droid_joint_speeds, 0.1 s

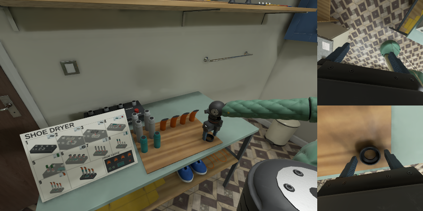R joints 82 102 -106 118 -100 69 -153, 445 -672 31, 0 0 -100, -16 -99 0, 76. L joints 18 117 -6 102 118 -98 8, 527 691 540, 0 0 -100, 0 -100 0, 110. Torso joints 678. Base. Head -35 33. Camera 128 -52 658, 68 -49 -54, -58 -81 0

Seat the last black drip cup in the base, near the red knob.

[-0.01, -0.02, -0.03, -0.01, -0.02, -0.04, 0.01, 0.31, 0.00, 0.00, 0.00, 0.00, 0.00, 0.00, 0.00, 0.00, -0.002, 0.000, 0.000, 0.00, 0.00, 0.00]
